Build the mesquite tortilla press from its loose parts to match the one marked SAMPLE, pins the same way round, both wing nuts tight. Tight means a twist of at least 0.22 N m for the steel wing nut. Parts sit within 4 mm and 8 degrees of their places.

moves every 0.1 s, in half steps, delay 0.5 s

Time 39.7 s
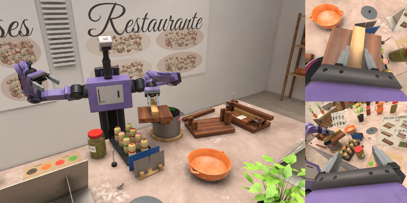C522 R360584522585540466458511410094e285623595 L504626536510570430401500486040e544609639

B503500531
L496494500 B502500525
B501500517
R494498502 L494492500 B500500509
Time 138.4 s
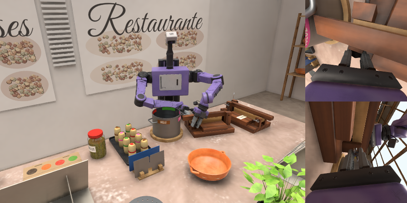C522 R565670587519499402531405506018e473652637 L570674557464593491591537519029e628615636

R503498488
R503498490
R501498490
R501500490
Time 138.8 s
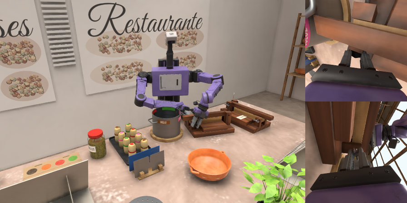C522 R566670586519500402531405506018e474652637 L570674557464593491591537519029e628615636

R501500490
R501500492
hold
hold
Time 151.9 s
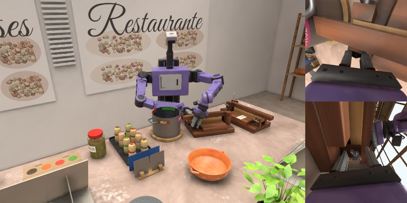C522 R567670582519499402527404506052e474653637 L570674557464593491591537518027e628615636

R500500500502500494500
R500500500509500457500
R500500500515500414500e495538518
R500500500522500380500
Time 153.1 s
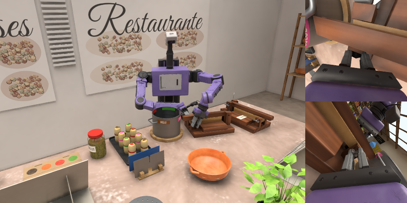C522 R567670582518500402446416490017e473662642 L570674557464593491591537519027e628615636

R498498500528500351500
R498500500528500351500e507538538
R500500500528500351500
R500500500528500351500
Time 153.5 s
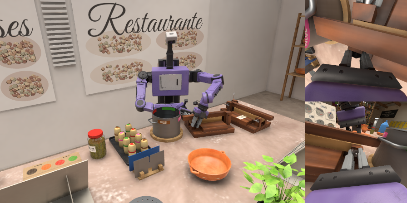C522 R567670582518500402406470482017e473668646 L570674557464593491591537518027e628615636

R500500500527500359500e509532533
R498500500519500394500
R498500500509500443535
R498500500495500512500
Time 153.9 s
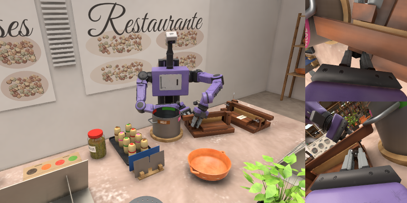C522 R567670582519501402413546484017e474674651 L570674557464593491591537519027e628615636

R500500500484500574500
R500500498477500616500e492476475
R500500498473500637500
R500500498472500645500
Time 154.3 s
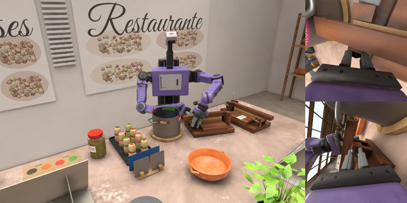C522 R567670582519501402464593494018e475679657 L570674557464593491591537519027e628615636

R500502500472500647500e493466466
R500502500472502649500
R500502498472502649500e495466468
R500500498472502649500
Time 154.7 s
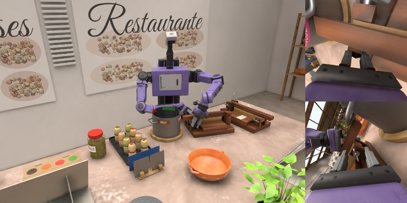C522 R566670582519500402427567486052e474676654 L570674557464593491591537519027e628615636

R500500498472500649500
R500500498472500649500e497456468
R500500498472500649500
R500500500472502647500
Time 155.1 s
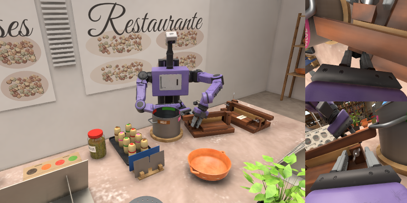C522 R567670582519499402402496482052e473671648 L570674557464593491591537519027e628615636

R500500500472502647500e504450470
R500500500472502647500
R500500498473500641500
R500500498481500606500e504460480
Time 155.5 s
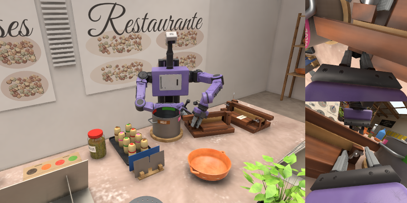C522 R567670582519499402427433486052e473666644 L570674557464593491591537519027e628615636

R498500498489500565500
R500502500
R500500500499500510460
R500500500500500502460
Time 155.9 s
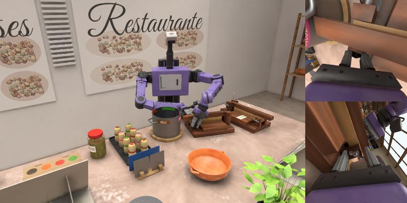C522 R567670582519499402503400502052e474656639 L570674557464593491591537519027e628615636

R500500500500500500460
R500500500500500500482
L502500498
hold
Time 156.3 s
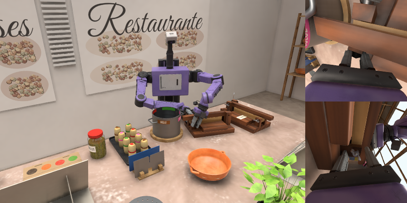C522 R566670582519499402531405507052e474653637 L570674557464593491591537519027e628615636

hold
R500500500509500457500
R500500500517500414500e495536518
R500500500524500376500
R500500498527500359500
R500500498526500355500e495554533
R500500498526500353500
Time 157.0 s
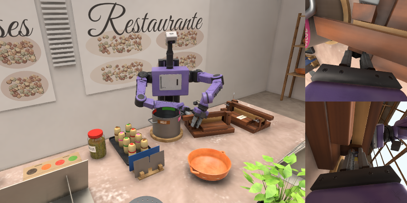C522 R566670582519499402531405506017e474653637 L570674557464593491591537519027e628615636

R500500498526498351500
R500500500528498351500e499548536
R500500500528498351500
R500500500528500351500
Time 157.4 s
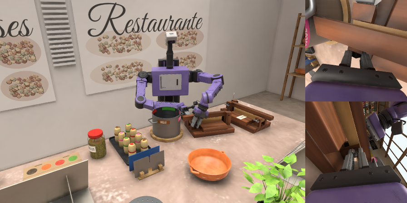C522 R567670582518500402472404495017e473661641 L570674557464593491591537519027e628615636

R500500500528500351500e505542536
R500500500528500351500
R500500500528500351500
R500500500526500355500e507536536
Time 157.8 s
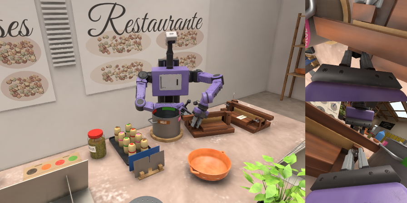C522 R567670582519500402414452484017e473668646 L570674557464593491591537519027e628615636

R500500500522500380500
R500500500517500408500
R500500500512500431500
R500500500509500443500
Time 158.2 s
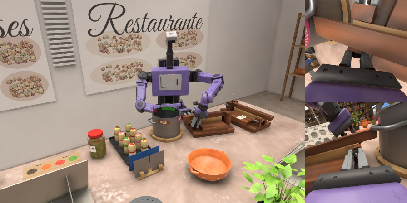C522 R567670582519500402406528482017e474674651 L570674557464593491591537519027e628615636

R500500500510500449500
R500500500508500453500e501512514
R500500500505498465500
hold
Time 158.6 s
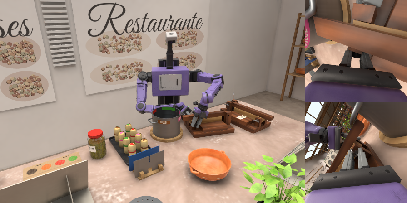C522 R567670582518500402436576488017e475677655 L570674557464593491591537519027e628615636

R500500500501500490500
hold
R500500500500500498500
R500500500498500506535
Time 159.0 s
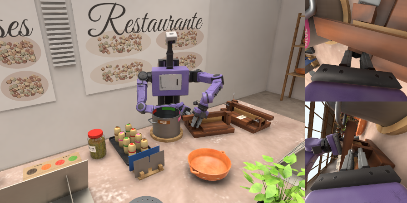C522 R567670582518500402460591493017e475678656 L570674557464593491591537519027e628615636

R500500500491500543500
R500500500483500584500e492484481
R498502498478500620500
R500502498473500639500e490472471
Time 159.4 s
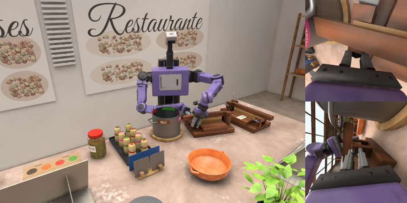C522 R567670582519500402469595494017e476679657 L570674557464593491591537519027e628615636

R498500498472500645500
R500500498472500647500
R500500498472502647500e493464466
R500500498472502647500
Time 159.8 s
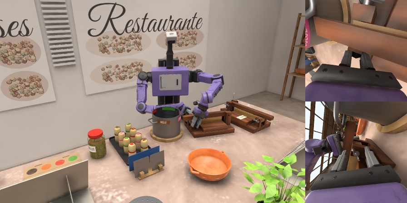C522 R567670582519500402454589491052e475678656 L570674557464593491591537519027e628615636

R500500498472502649500e498464470
R500500498472500649500
R500502498472500649500
R500502500472500649500e497454468
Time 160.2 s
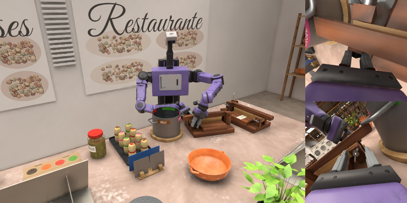C522 R566670582519499402405525482052e473672650 L570674557464593491591537519027e628615636

R500502500472500649500
R500500498472502649500e504452470
R500500498472502649500
R500500498473502641500
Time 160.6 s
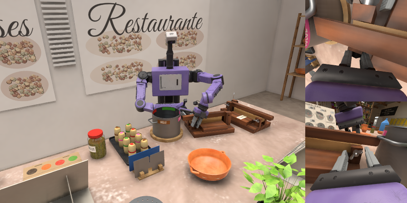C522 R566670582519499402415449484052e473666645 L570674557464593491591537519027e628615636

R500500498481500606500
hold
hold
R500500500499500510460
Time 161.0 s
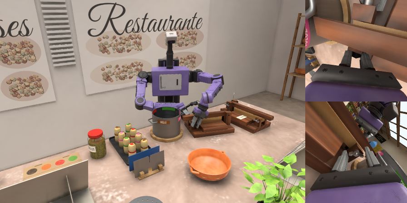C522 R566670582519499402476403496052e473659640 L570674557464593491591537519027e628615636

R500502500500500502460e500506502
R500502500500500500460e500508504
hold
R500500500501500492500
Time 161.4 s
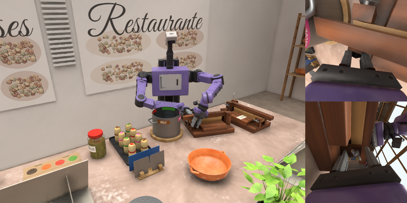C522 R566670582519499402527404506052e474653637 L570674557464593491591537519027e628615636

R500500500509500457500
R500500500517500416500
R500500500522500380500e494548527
R500500500527500361500
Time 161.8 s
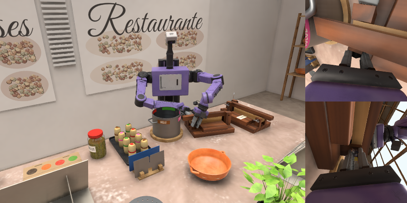C522 R566670582519499402531405507017e474653637 L570674557464593491591537519027e628615636

R500500500526498355500e495558535
R500500500526498353500
R500500500526498353500
R500500500528500351500e501548534
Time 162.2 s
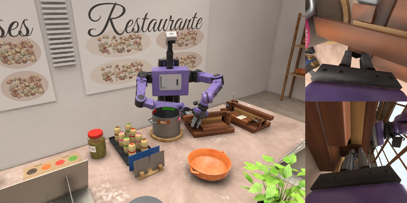C522 R566670582519500402508400502017e473657639 L570674557464593491591537519027e628615636

R500500500528500351500
R500498500528500351500
R500498500528500351500e505540536
R500498500526500355500
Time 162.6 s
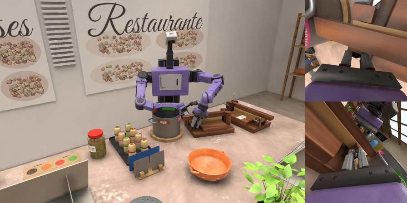C522 R566670582519500402439422489017e473665644 L570674557464593491591537519027e628615636

R500498500522500380500
R498498500516500406500
R498500500512500431500e503518518
R498500500509500443500
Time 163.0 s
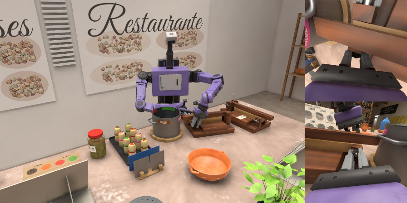C522 R567670582518500402404479482017e473670648 L570674557464593492591537519027e628615636

R498500500508500449500
R498500500508500449500
R498498500508500449500
R498498500508500449500
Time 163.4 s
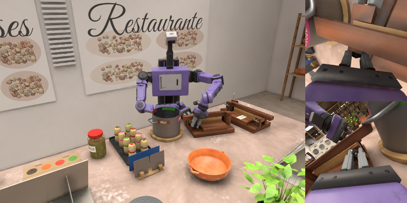C522 R567670582519501402412545484017e474674652 L570674557464593492591537519027e628615636

R500498500508500451500e505512514
R498498500508500451500
R498500500508500451500
R498500500508500453500
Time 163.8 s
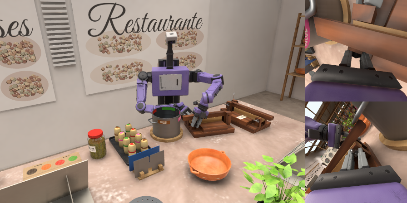C522 R567670582519500402431571487017e474677654 L570674557464593492591537519027e628615636

R498500500507500465500
R498500500503500486535
R498500500493500533500e498496494
R500502500485500582500
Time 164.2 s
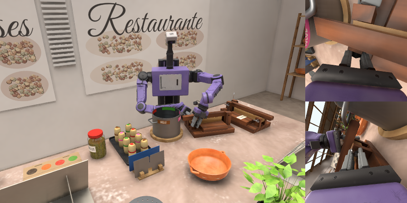C522 R567670582519500402452587491017e475678656 L570674557464593492591537519027e628615636

R500500498478500618500e494478474
R500500498473500639500
R500500498472502645500
R500500500472500647500e493466468
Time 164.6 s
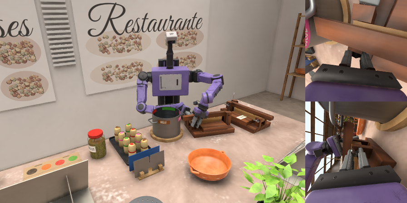C522 R566670582519500402467594494034e475679657 L570674557464593492591537519027e628615636

R500500500472502647500
R500500500472500649500
R500500500472500649500e495462468
R500502498472500649500
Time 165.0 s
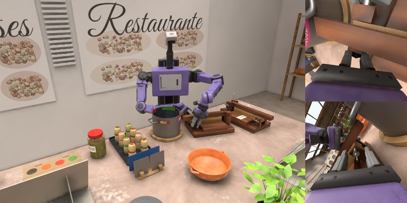C522 R566670582519500402427567486052e474676654 L570674557464593492591537519027e628615636

R500502498472500649500
R500502498472500649500e499456468
R500500498472500649500
R500500500472502647500
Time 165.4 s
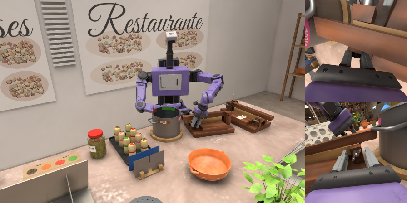C522 R566670582519500402403486482052e473669647 L570674557464593492591537519027e628615636

R500500500472500647500e506448469
R500500500473500641500
R500500498481500606500
hold
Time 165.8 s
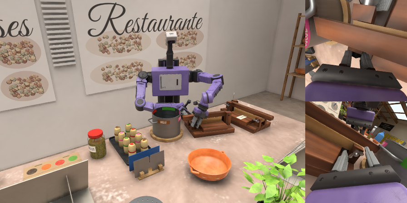C522 R566670582519499402441420489052e473663643 L570674557464593492591537519027e628615636

R500500498494500529500
R500500500499500510460
R500500500500500504460
R500500500500500500460
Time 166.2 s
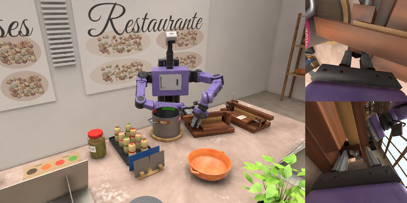C522 R566670582519499402512401503052e473655638 L570674557464593492591537519027e628615636

R500500500500500500483
hold
hold
R500500500509500457500e497524510
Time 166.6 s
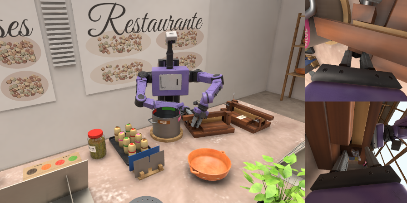C522 R566670582519499402531405507029e474653637 L570674557464593492591537519027e628615636

R500500500517500414500
R500500500524500376500
R500500500527500359500e495554533
R500500500526500355500
R500500500526500353500e497554536
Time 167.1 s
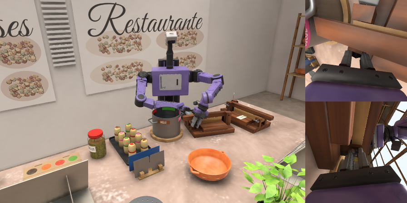C522 R566670582519500402528404506017e474654637 L570674557464593492591537519027e628615636

R500500500526500353500
R500498500528498351500e499548536
R500498500528500351500
R500498500528500351500
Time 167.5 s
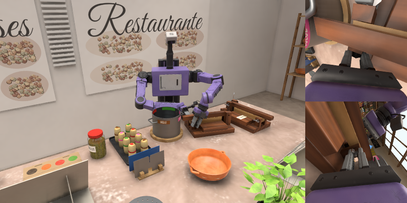C522 R566670582518500402463407493017e473661642 L570674557464593492591537519027e628615636

R500498500526500351500e505540534
R500498500526500351500
R500498500526500351500e507540536
R500498500528500351500
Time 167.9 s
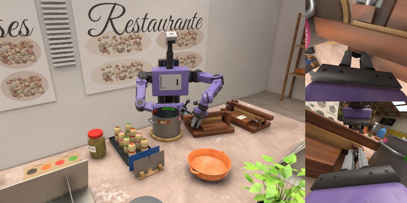C522 R567670582518500402414452484017e473667645 L570674557464593492591537519027e628615636

R500498500528500349500
R500498500526500357500e511530535
R500498500519500394500
R498498500509500443535
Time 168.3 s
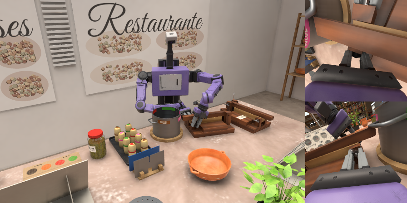C522 R567670582519500402409537483017e474674652 L570674557464593492591537519027e628615636

R498498500495500514500
R500498500484500574500
R500502500477502616500e494478474
R500502498473502637500
